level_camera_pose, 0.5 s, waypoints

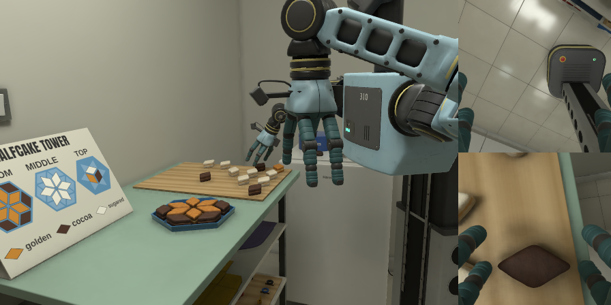R 104 359 1530, -41 88 25, 52 0 85, 81, tips 19 -49 131, 19 48 131, -19 49 131, -19 -49 131. L 120 148 566, 0 100 0, -12 0 99, 112, tips 19 66 131, 19 -66 131, -19 -66 131, -19 66 131. Base. Camera 419, -1 21 98, 100 4 0
R526590632459588525552500585081t500500500i500500500m500500500r500500500 L530537391500600500488500599112t500500500i500500500m500500500r500500500 B500500500

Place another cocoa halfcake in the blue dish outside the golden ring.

R526594632459588525552500586074t500504500i500496500m500495500r500505500
